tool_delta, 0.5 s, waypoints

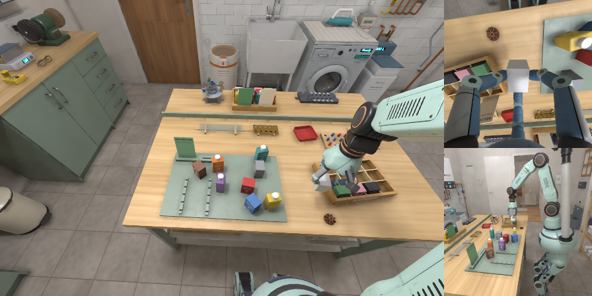R 336 512 279, 0 100 0, -77 0 64, 37, tips 0 -27 146, 23 14 146, -22 13 145. Base. Camera 683, 0 78 62, 100 0 0

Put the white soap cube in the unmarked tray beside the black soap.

R397400514501500565486t500510497i488491495m509494497 B500500500
